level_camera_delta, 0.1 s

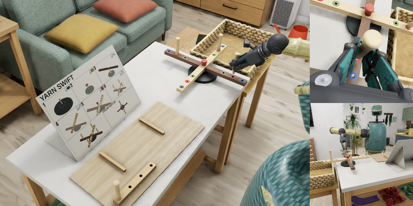R 385 918 1240, -54 75 38, 59 1 81, 16. Base. Camera 1051, 0 68 73, 100 -1 0

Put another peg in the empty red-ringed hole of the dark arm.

R501511499500500500492 B500500500
